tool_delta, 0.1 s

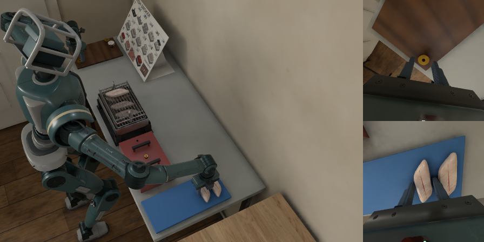R 147 1493 822, 1 100 0, 88 0 47, 46. L -537 1470 1641, 0 100 1, 84 1 -54, 44. Base. Camera 2319, 2 78 63, 100 -3 0

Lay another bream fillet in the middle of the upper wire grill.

R501499500500500500497 B500500500
